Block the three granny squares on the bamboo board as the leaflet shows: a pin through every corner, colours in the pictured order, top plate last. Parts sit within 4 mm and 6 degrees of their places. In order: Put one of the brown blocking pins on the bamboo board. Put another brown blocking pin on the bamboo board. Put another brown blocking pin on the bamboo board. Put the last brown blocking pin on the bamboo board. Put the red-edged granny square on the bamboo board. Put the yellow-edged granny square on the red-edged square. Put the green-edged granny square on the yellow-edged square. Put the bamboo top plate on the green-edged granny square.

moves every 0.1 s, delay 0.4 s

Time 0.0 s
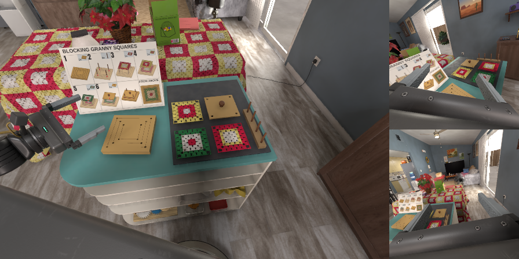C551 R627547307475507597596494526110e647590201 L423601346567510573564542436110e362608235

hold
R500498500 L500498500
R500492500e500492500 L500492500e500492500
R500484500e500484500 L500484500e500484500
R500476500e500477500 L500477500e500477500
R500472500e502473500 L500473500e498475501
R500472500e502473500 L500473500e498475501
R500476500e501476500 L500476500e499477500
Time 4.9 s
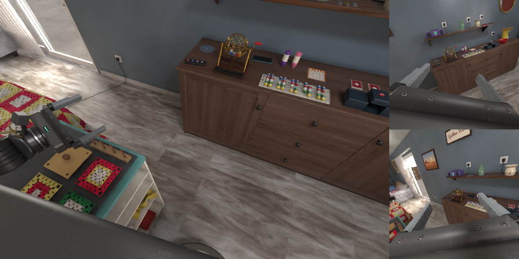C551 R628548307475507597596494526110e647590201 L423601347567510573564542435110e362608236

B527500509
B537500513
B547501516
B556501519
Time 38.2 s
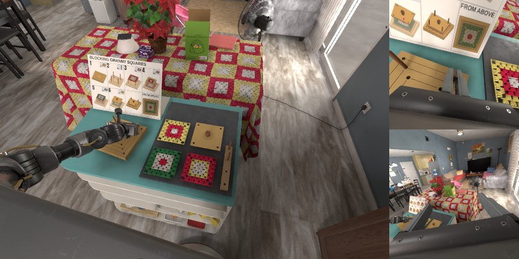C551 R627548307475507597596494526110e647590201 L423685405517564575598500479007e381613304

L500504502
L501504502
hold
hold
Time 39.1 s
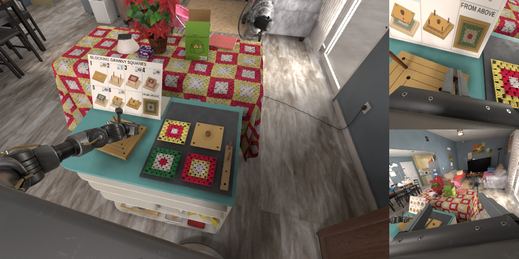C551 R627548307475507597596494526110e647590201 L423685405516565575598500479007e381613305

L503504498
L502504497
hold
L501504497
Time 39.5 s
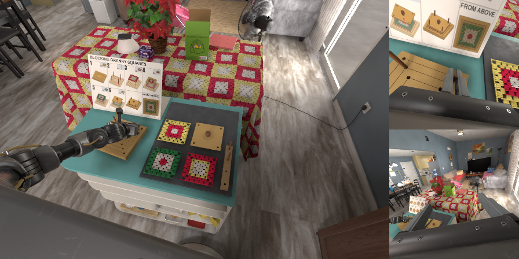C551 R627548307475507597596494526110e647590201 L423685405516564575598501479007e381613305

L500504497
L500504496
L499504497
L498505498
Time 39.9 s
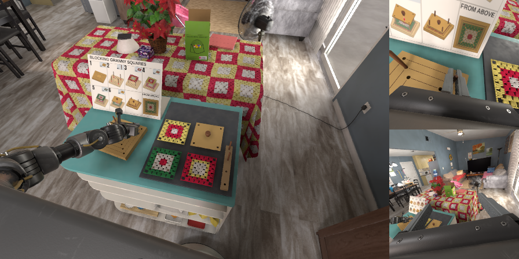C551 R627548307475507597596494526110e647590201 L423685405516564576598501479007e381613304

hold
L497505499
L497504500
L496505501
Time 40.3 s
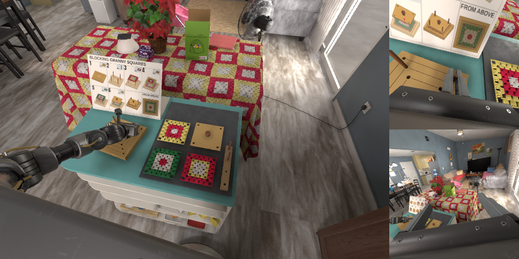C551 R627548307475507597596494526110e647590201 L423685405516564575598500479007e380613304

hold
L496504502
L497504503
L497505504
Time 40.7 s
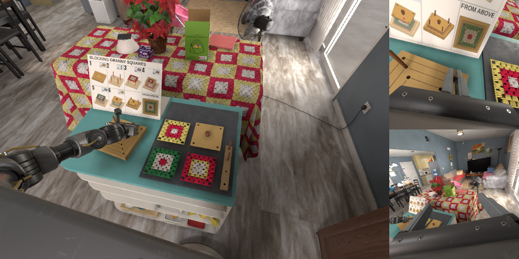C551 R627548307475507597596494526110e647590201 L423685405517564575598499479007e380613304

L498504504
L498504504
L499504505
L500504504
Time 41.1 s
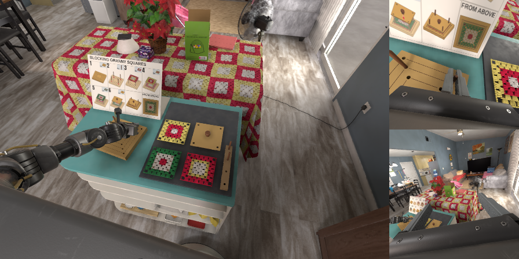C551 R627548307475507597596494526110e647590201 L423685405517565574598499479007e380613305

L501504503
L502504502
L504504501
hold
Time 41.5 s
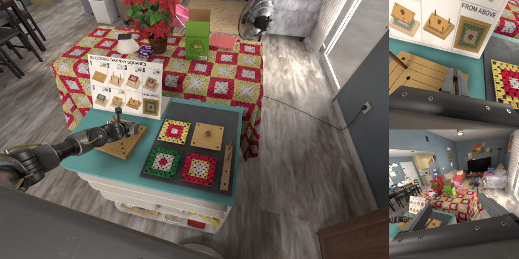C551 R627548307475507597596494526110e647590202 L423685406516565574598500479007e381613306

L505504500
L506504499
L507503499
L506504498
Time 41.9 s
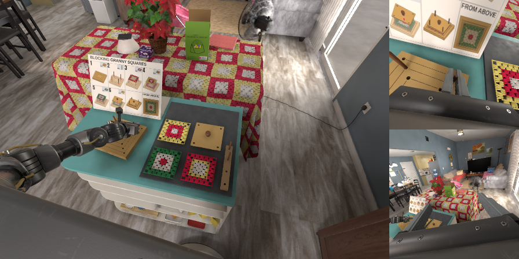C551 R627548307475507597596494526110e647590201 L423685406515565575598501479007e382613305

L504504496
hold
L501504495
L500504494
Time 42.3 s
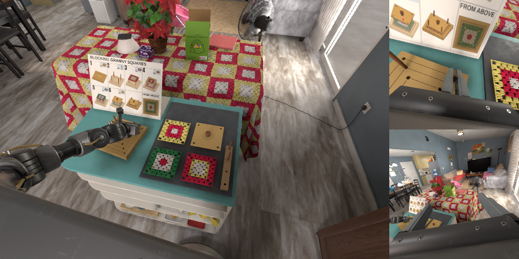C551 R627548307475507597596494526110e647590201 L424685406515564575598501479007e382613305

L499505494
L498505495
L497505495
L495505495
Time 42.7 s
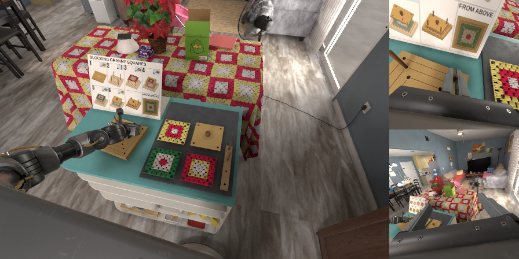C551 R627548307475507597596494526110e647590201 L424685405516564576598501479007e381613304

L493505495
L493505496
L493505498
L493505500
